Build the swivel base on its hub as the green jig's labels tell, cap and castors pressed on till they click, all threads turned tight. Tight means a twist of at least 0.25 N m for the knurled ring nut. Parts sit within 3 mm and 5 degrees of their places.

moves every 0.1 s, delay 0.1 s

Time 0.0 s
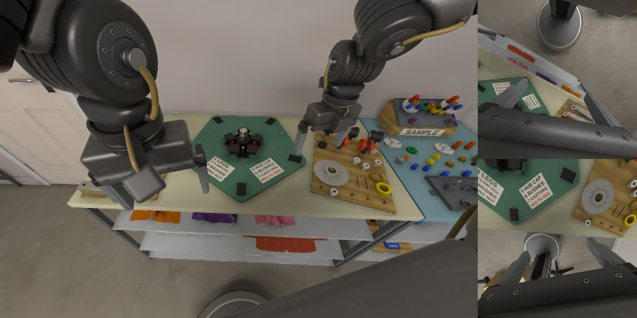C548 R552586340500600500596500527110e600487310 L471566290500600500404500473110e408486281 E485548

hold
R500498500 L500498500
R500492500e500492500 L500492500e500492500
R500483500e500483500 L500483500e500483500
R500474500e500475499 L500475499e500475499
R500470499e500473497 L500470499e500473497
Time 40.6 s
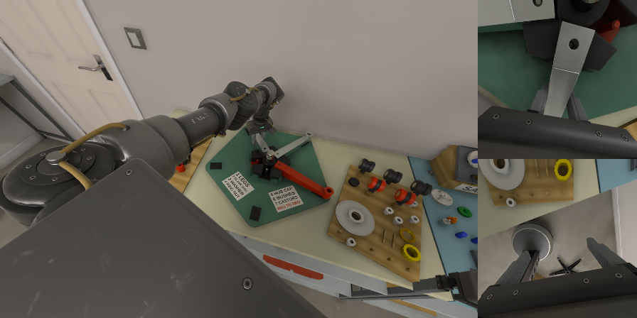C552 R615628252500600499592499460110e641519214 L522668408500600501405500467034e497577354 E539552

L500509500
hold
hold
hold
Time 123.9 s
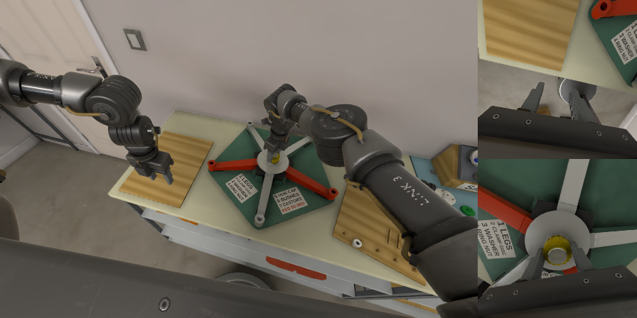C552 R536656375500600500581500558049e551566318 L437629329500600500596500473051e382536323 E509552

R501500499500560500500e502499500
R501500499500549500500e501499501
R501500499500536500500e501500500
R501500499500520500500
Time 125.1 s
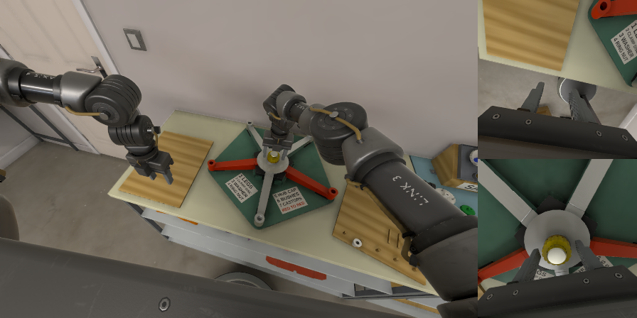C552 R537656375500600499598500480068e551566319 L437629330500600500596500473051e382536323 E509552

R500475500
R514465497500498500487
R537465491500494500500
R560477486500490500500
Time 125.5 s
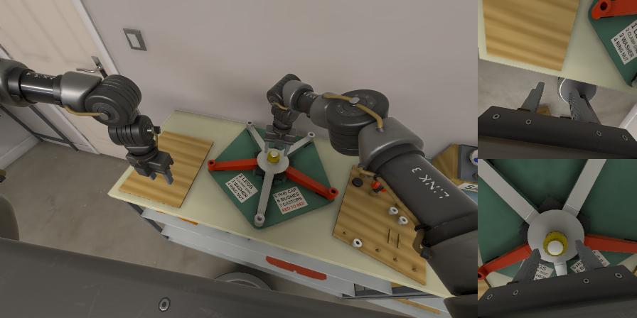C552 R542645374500600500598500482063e565557321 L437629330500600500596500473051e383536323 E509552

R573492484500488500500
R577504482500487500500
R576509482500487500500
R575509482500488500500e561496481
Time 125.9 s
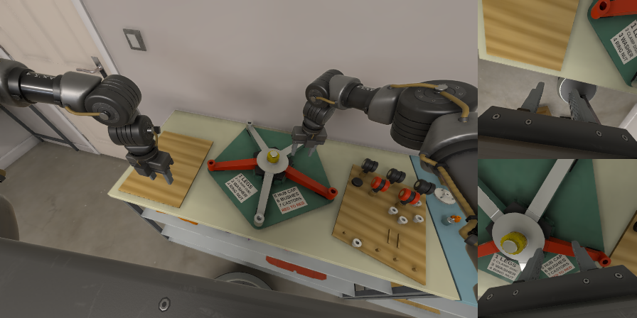C552 R569644368500600500600500498055e593553317 L437629330499600500596500473051e382536323 E509552

R575509482499488500500
R576509482499488500500
R576510481500487500500
R576511481500487500500
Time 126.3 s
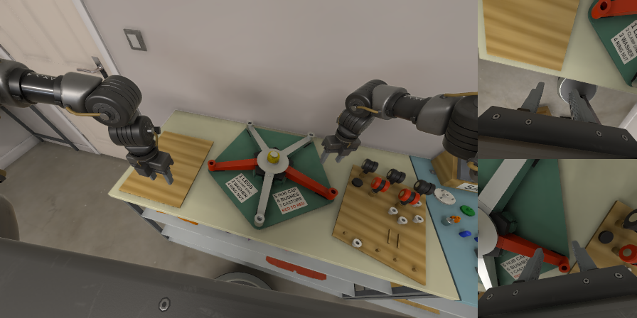C552 R597648362500600500599500515055e612553308 L437629330500600500596500473051e382537323 E509552

R576511482500488500500
R568518484500489500500e524506483
R555530487500491500500
R535536492500494500500
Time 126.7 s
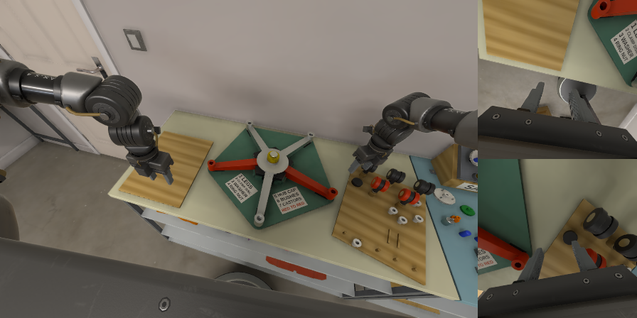C552 R623655356500600500596500529055e622556302 L437629330500600500596500473051e382537323 E509552

R517534497
R505524500
R500513500
R500504499500500499500
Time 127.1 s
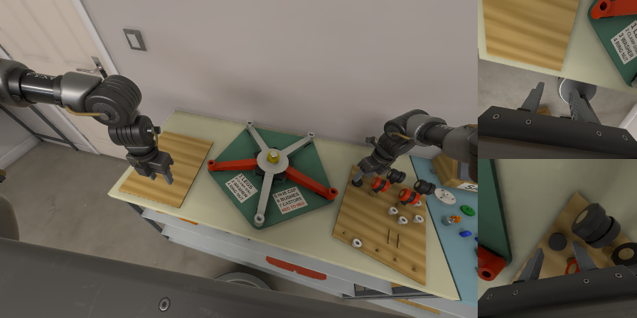C552 R628665355500600500595501531055e621563302 L437629329500600500596500473051e382536323 E509552

hold
hold
hold
R500509501500500500497
R500517500
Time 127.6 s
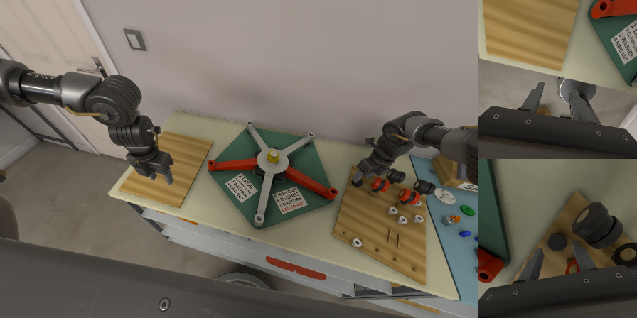C552 R628665355500600500595500531055e620564302 L437629330500600500596500473051e382537323 E509552

R499522500
R500519500
R500513500
R500506500
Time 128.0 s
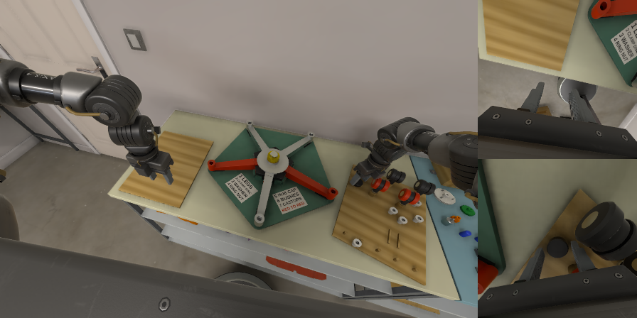C552 R628673355500600499595500531052e617570303 L437629330500600500596500473051e382537323 E509552

hold
hold
R500500500500500500477
hold
hold
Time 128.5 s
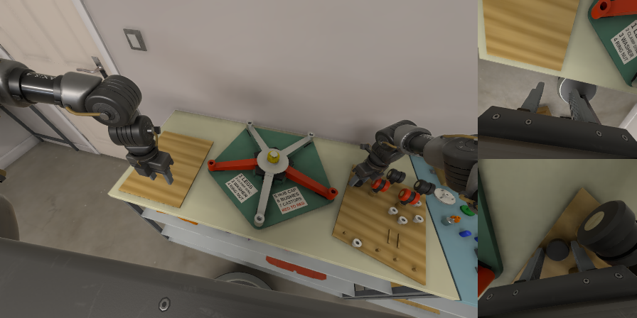C552 R628674355500600500595500531052e616571303 L437629330500600500596500473051e382537323 E509552

hold
hold
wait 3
R493488501500498500500
R483476503500496500500
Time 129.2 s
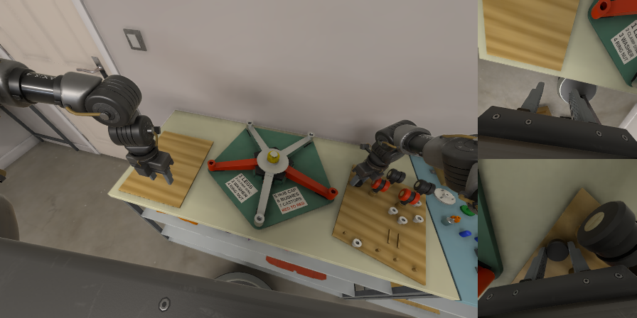C552 R628674355500600499595500531041e617570303 L437629330500600500596500473051e382537323 E509552

R465468508501491500500
R448470512500487500500e491473511
R436472515500484500500e481475516
R432474516499484500500e471478521
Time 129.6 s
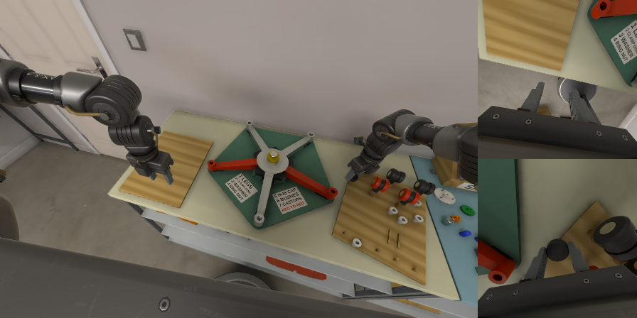C552 R613663358500600500590499543041e615559306 L437628330499600500596501473051e382536323 E509552

R431475516499484500500
R432475515499484500500
R432476515500483501500
R433475515500483501500
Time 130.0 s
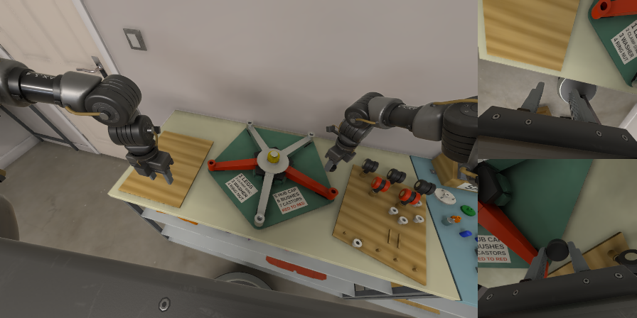C552 R588653364501600500579500561041e602553313 L437629330499600500596500473051e382536323 E509552

R432476515500483500500
R432475516500484500500e447485516
R432476516500484500500e442484514
R433477516500483500500
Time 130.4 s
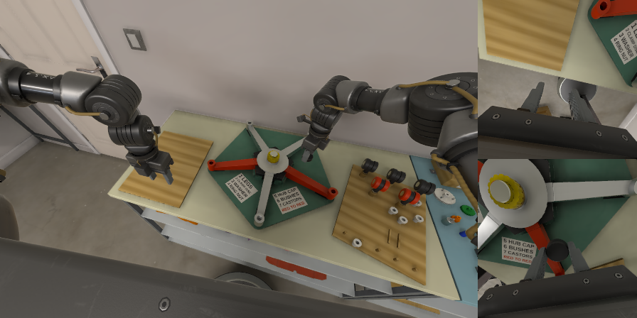C552 R562644370500600500564500577041e583547319 L437628330499600500596500473051e382536323 E509552

R436481515500484500500
R441489513500485500500
R461502509500490500500
R481513504
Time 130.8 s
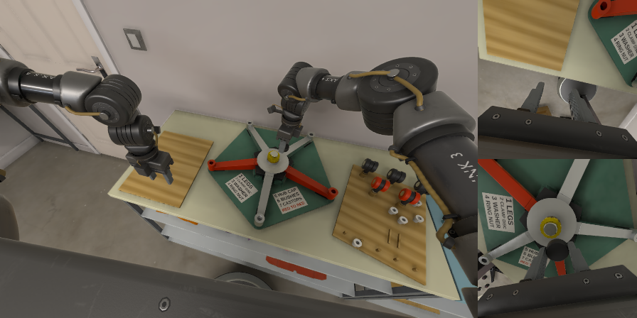C552 R539638375500600499547500588041e560547321 L437628330500600500596500473051e382536323 E509552

R497513501
R501508500
hold
hold
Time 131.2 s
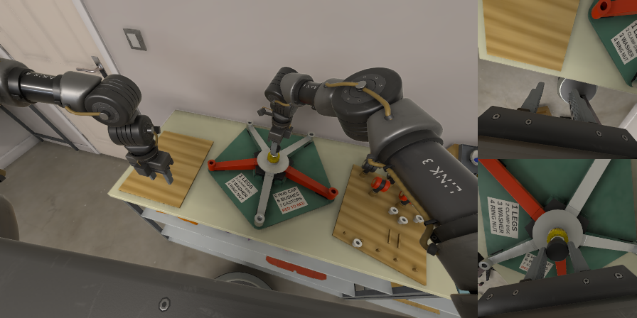C552 R536642375500600499545500589041e557550321 L437628330499600500596500473051e382536323 E509552

hold
hold
hold
hold
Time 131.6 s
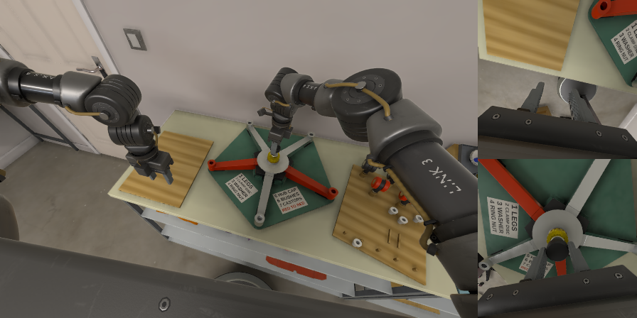C552 R536642375500600499545500589041e558550321 L437629330500600500596500473051e382536323 E509552

hold
R501510499
R501519499
R500524499
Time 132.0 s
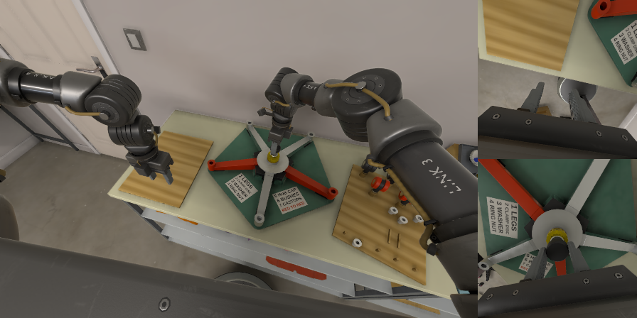C552 R536644375500600499545500589041e557553321 L437628330500600500596500473051e382536323 E509552

R500520501501500500500
R500517500
R500515500
R501516500
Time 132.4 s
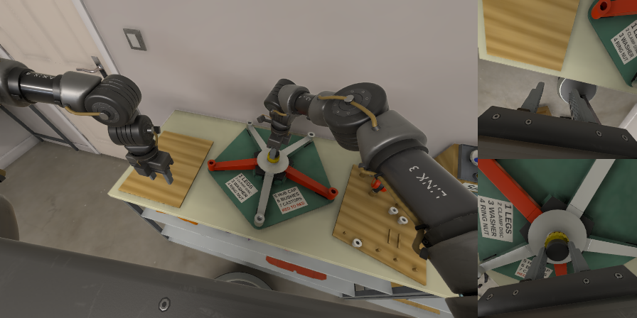C552 R536651375500600500545500589041e556558320 L437628330500600500596500473051e382536323 E509552

R501521499
R501522499 L501501503500500500500
hold
hold
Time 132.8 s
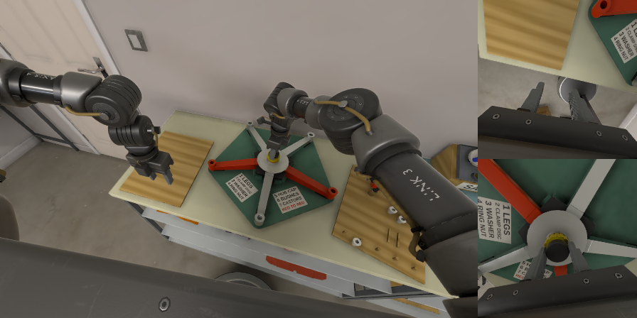C552 R537652377500600501545499589041e555560321 L437628330500600500596500473051e382537324 E509552

hold
hold
R501512500
R501506500
R501500500
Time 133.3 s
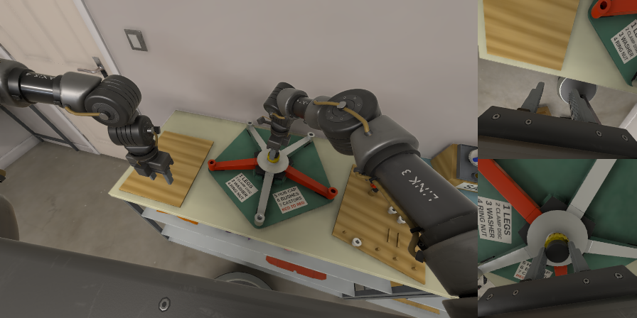C552 R536652376500600500545500589041e555559321 L437628330500600500596500473051e382537324 E509552

R501495500
R501494500
hold
hold
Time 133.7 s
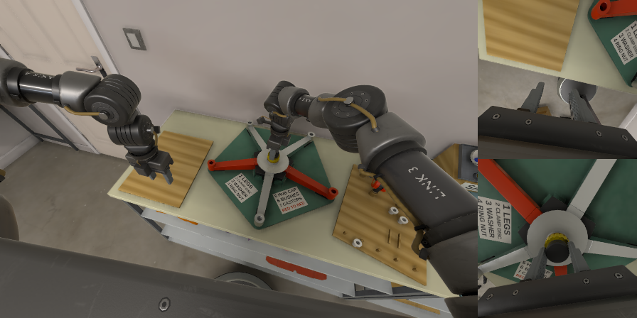C552 R536651375500600500545500589041e556558320 L437628330500600500596500473051e382536322 E509552

R501496500
R501498500500500500517
R501499500
hold
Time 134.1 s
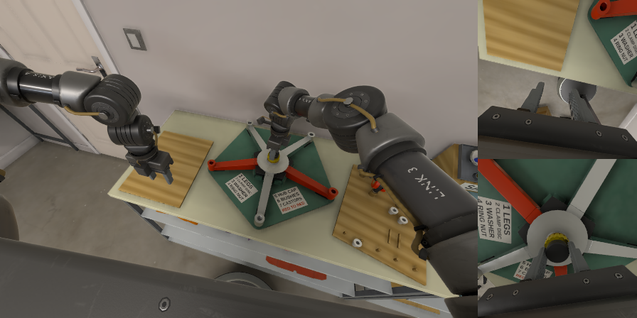C552 R536652375500600500545500589041e556558320 L437628330500600500596500473051e382536323 E509552

hold
hold
R500500499
R500498499
R502486499
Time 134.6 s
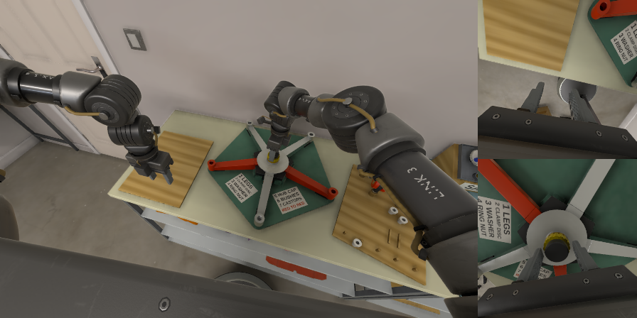C552 R536651375500600500545500589058e556558320 L437628330500600500596500473051e382536323 E509552

R508475497500501500478
R529474490500505501500e547469502
R549484482501510502500
R566494477501513503500
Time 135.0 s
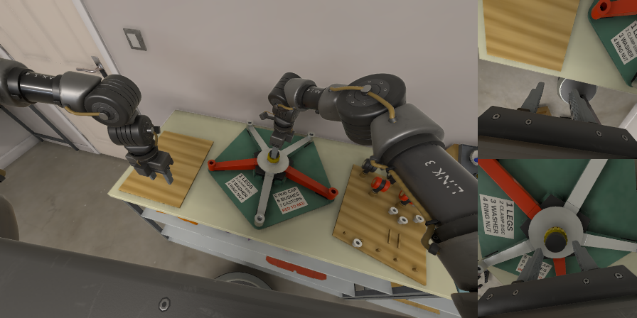C552 R543645373500600500548500588046e572549321 L437629330500600500596500473051e383537323 E509552

R569501476501513503500
R570502477501513503500
R568502476502513502500e571495474
R567502476502513502500
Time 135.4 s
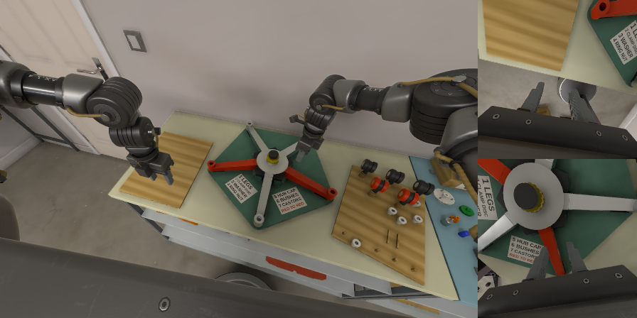C552 R568645365497600503563500578036e601548314 L437630330500600500596500473051e381537323 E509552

R568502476502513502500
R569503476502513503500
R570504476502513502500
R569504476502513502500e547500461
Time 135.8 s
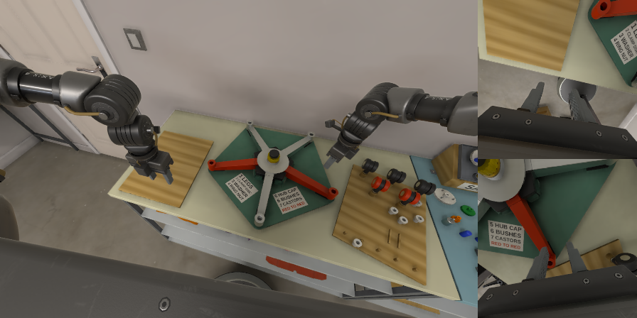C552 R594644356494600507575500566036e624547300 L437628330500600500596500473051e382536323 E509552

R568503477502513502500e542499461
R567502476502513502500e538500460
R568502476502513501500e534501461
R569503476502513501500
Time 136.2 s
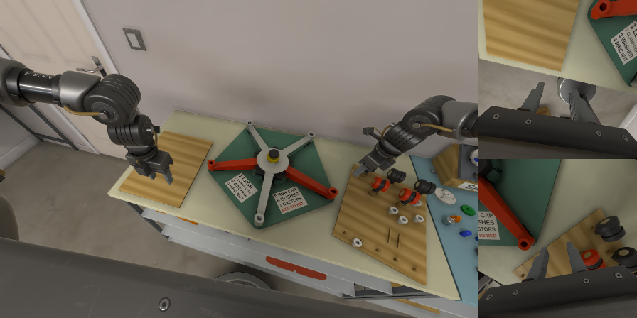C552 R619645347493599511585500552036e639547286 L437628330500600500596500473051e382536323 E509552

R569503477503513501500
R569504477503513501500
R569503477503513501500
R569503477503513501500
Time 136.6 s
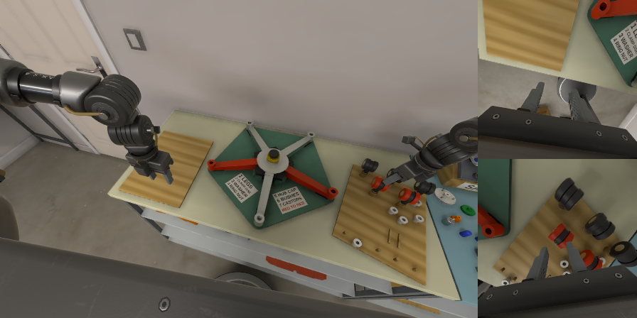C552 R645647339494599515593500537036e648549272 L437628330500600500596500473051e382536323 E509552

R567504477503512501500e512504479
R561512479502511500500
R552519483502510500500
R531524490
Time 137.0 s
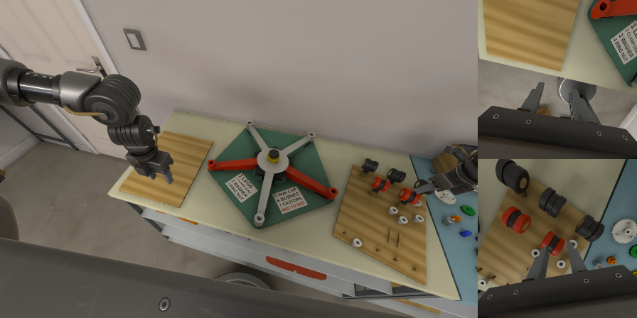C552 R670650331495598519597500523036e651553267 L437628330500600500596500473051e382536323 E509552

R514522496
R502515500
hold
R499501500
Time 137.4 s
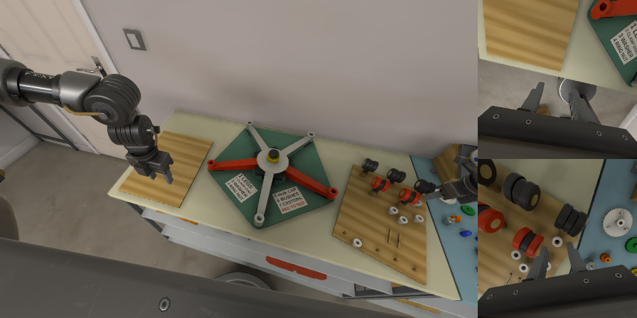C552 R676657329496598520598500519036e650557267 L437628330500600500596500473051e382536323 E509552

hold
hold
hold
R499514500
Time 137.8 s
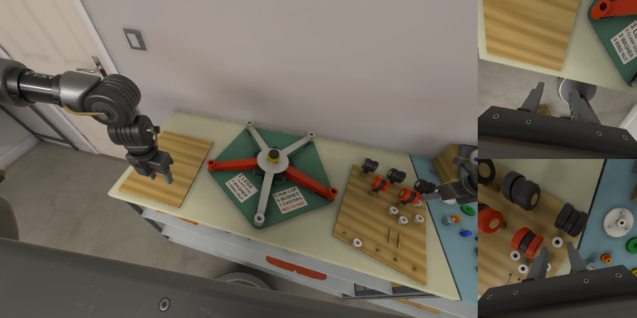C552 R676657329496598520598500519036e650557268 L437628330500600500596500473051e382536323 E509552

R498526500
R498533500
R499528501
R500517501
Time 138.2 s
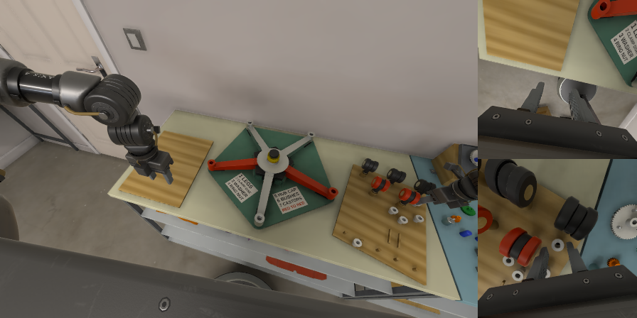C552 R675667329496598520598500519036e647564271 L437628330500600500596500473051e382536323 E509552

R500507500
R500501500
R500500499
hold
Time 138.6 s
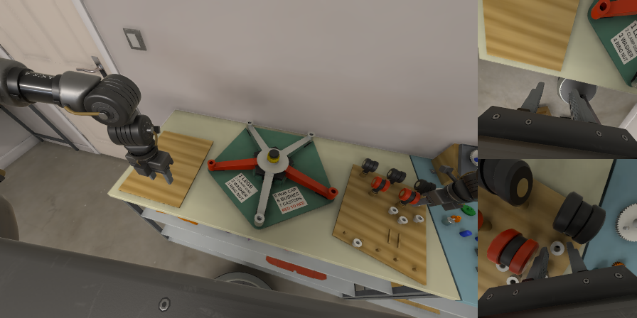C552 R675669329496598520598500519036e647566271 L437628330500600500596500473051e382536323 E509552

R500500500500500500477
hold
hold
hold
hold
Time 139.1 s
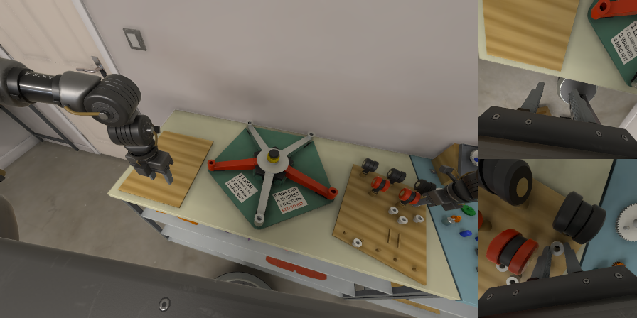C552 R675669329496598520598500519024e647566271 L437628330500600500596500473051e382536323 E509552

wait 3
R500483499
R499465499
R494444500501499500500
R487434499500497500500e513456478
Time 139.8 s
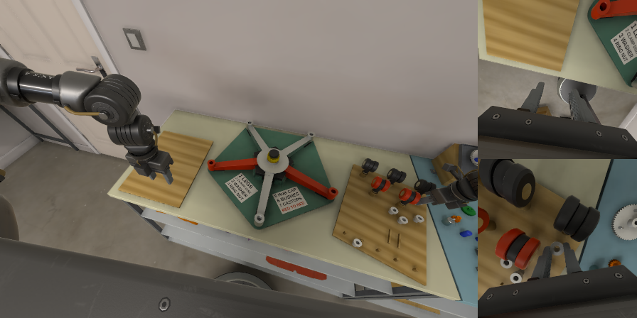C552 R675661329496598520598500519024e650558267 L437628330500600500596500473051e382536323 E509552

R472433497500492500500e512454475
R457442495499488500500
R440464493499483500500
R430485492499480500500
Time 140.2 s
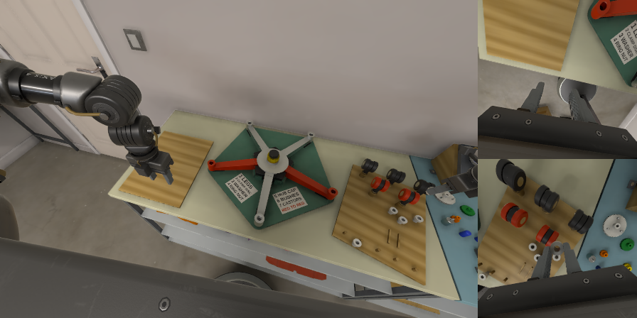C552 R664639328495598520596499529024e654545258 L437629330500600500596500473051e382537323 E509552

R423500492500477501500
R421504492500477501500e498498505
R419506492500477501500e494497515
R419505492499477501500
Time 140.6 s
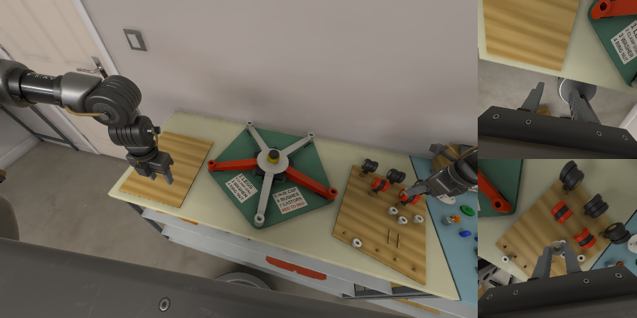C552 R635638325489598518584499555024e654544258 L437629330500600500596500473051e382537323 E509552

R420505491499477501500
R420505491500477501500
R422506491500477500500e481501539
R422506491500477501500e474501546
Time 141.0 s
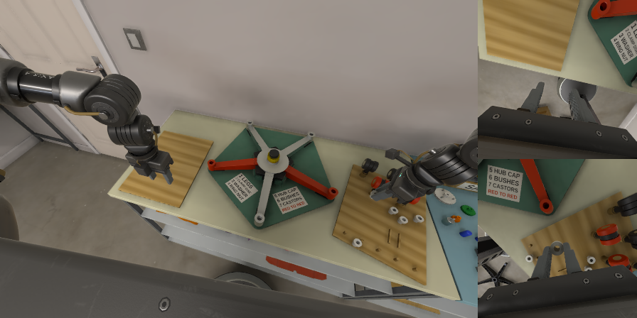C552 R606639321485598514564499577024e649544270 L437628330500600500596500473051e382536323 E509552

R423505491499478500500e470499550
R422504491500478501500e463502552
R422505491500478500500e455504555
R422505491500478501500e450507553
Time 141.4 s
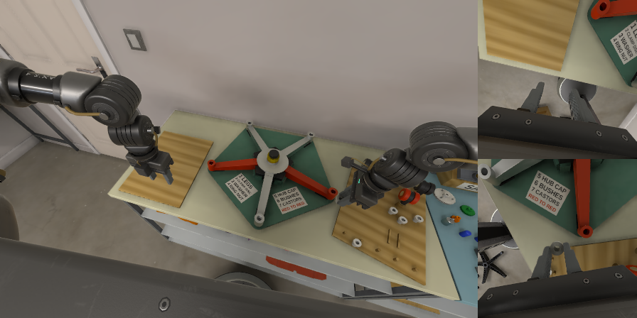C552 R577642318482598508539499592024e635545290 L437629330500600500596500473051e382537323 E509552

R423505491500478500500e444507552
R423505491500477501500e437506549
R423505491500477500500
R423506492500478500500
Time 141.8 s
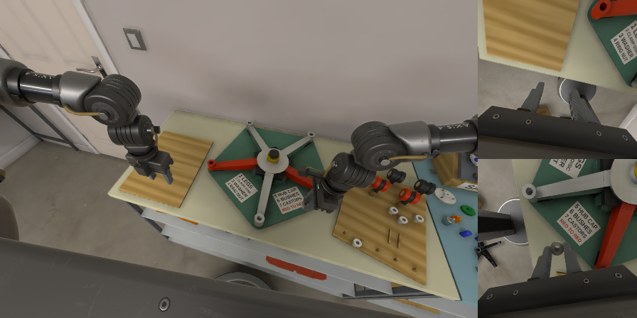C552 R548644314480598502510500599024e612546308 L437628330500600500596500473051e382536323 E509552

R426509492500479500500
R435514492500481500500
R457518494500487501500
R480521497
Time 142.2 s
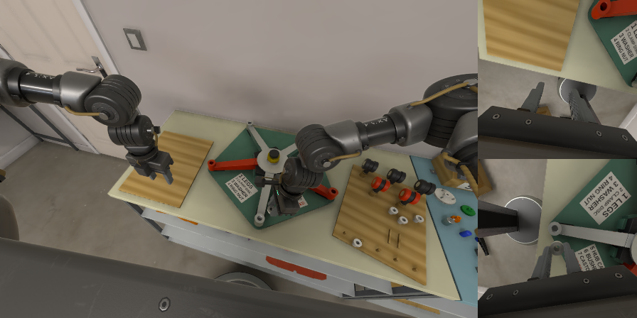C552 R522648311481598497484500599024e588552318 L437629330500600500596500473051e382536323 E509552

R496515499e494510501
R501508500e497504500
hold
hold
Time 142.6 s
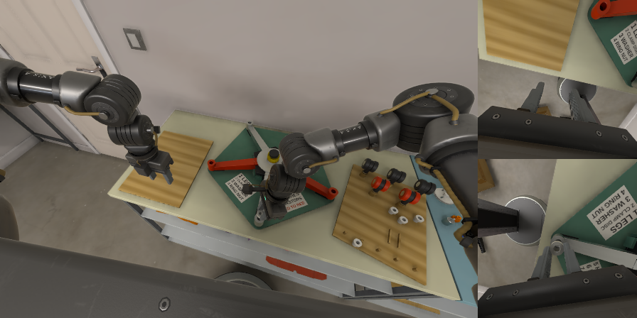C552 R518653311480598496481500598024e586555318 L437629330500600500596500473051e382536323 E509552

hold
hold
hold
R501508499
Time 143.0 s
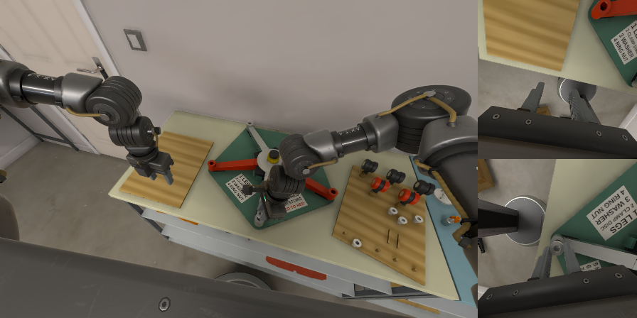C552 R519653311480598496482500598024e587556318 L437629330500600500596500473051e382537323 E509552

R501515499500500499500
R501518499
R500515500
R500513500
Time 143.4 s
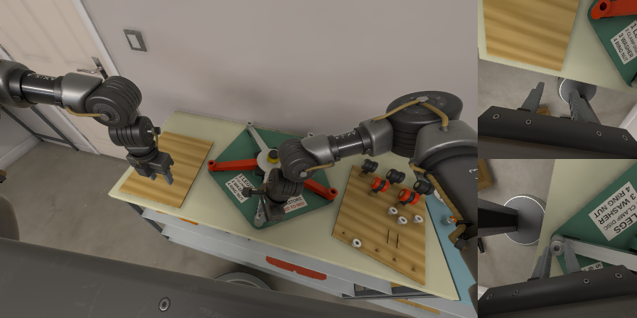C552 R519658311481598496482500598024e586560318 L437629330500600500596500473051e382537323 E509552

R501514500
R501515500
R501516500
R501512500
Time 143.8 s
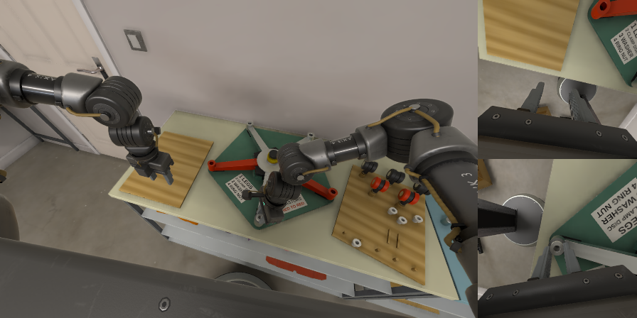C552 R518662311480598496482500598024e585563318 L437629330500600500596500473051e382537323 E509552

R501510500
R501506500
R501501500
R501500500
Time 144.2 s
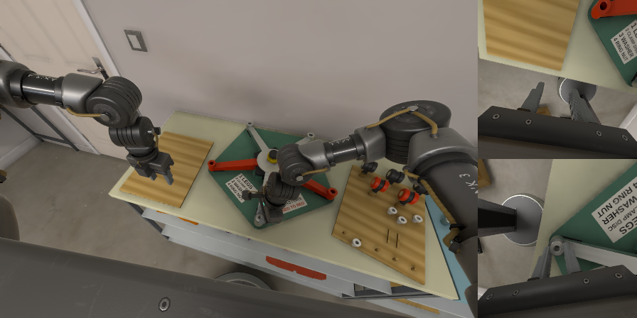C552 R519662311481598497482500598024e586563318 L437629330500600500596500473051e382537323 E509552

hold
hold
hold
hold
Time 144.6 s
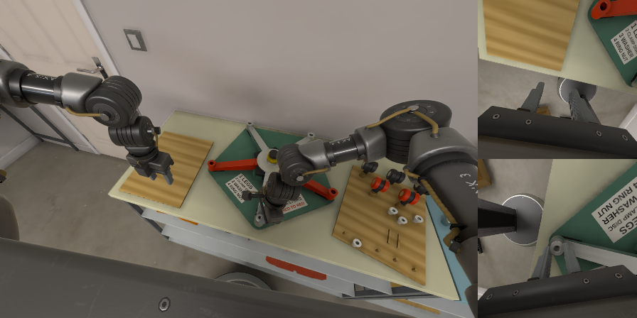C552 R519662311480598496482500598024e586563318 L437629330500600500596500473051e382537323 E509552

R501500500500500500518
hold
hold
hold
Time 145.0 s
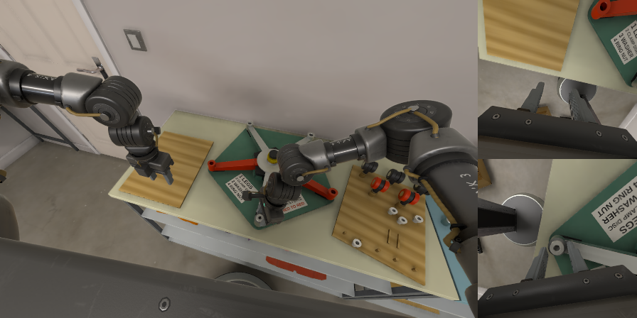C552 R519662311481598496482500598042e586563318 L437629330500600500596500473051e382537323 E509552

R504495499500501500500
R511485497500502499500
R528481494500506498500e522479497
R548486489500511497500
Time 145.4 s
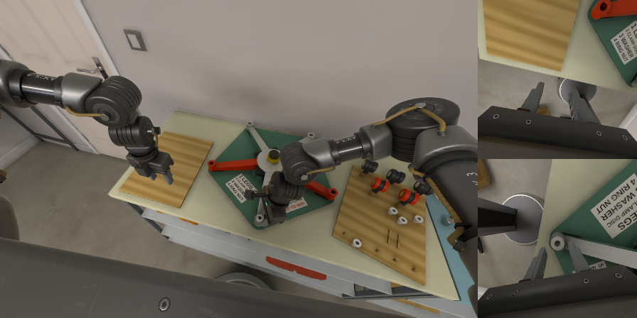C552 R523658310482598497484500599042e589559317 L437629330500600500596500473051e382537323 E509552

R564494485500515496503
R572498484500516495500
R572500484500516495500e555492473
R573501483500516495500
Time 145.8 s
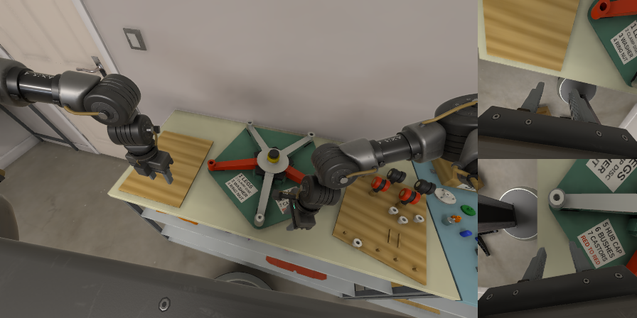C552 R548655304487599501504500600045e609555310 L437628330500600500596500473051e382536323 E509552

R571501483499516495500
R571501483499516495500e560502453
R572501483499516494500e557503449
R572501483499516495500
